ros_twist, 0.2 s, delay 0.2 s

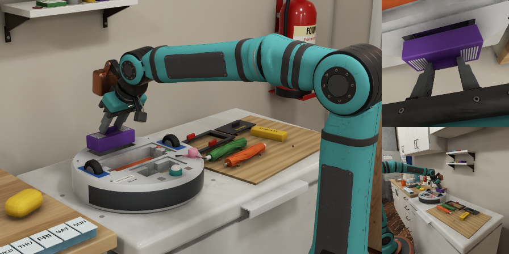R 720 27 137, 56 -1 -83, 2 100 0, 39. Camera -509 1039 684, 64 -69 -33, -73 -68 1

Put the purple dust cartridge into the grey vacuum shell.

twist: {linear: {x: 0.000, y: 0.000, z: -0.057}, angular: {x: 0.00, y: -0.02, z: 0.00}}
gripper: {position: 0.000}
